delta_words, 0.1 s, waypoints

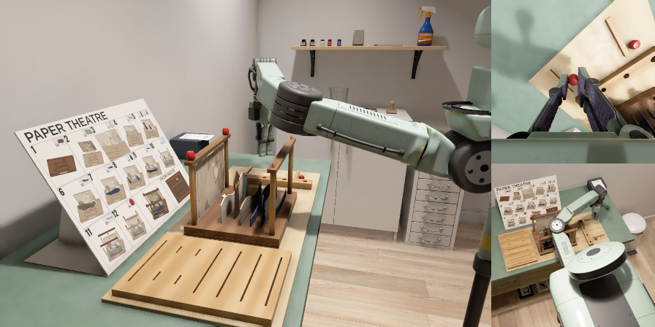R 54 320 1127, 0 100 0, 56 0 -83, 16. Base. Camera 1229, 0 31 95, 100 0 0

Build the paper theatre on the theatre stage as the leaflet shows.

R right 17 up 44 near 65 tipaway 0 close 6 B500500500
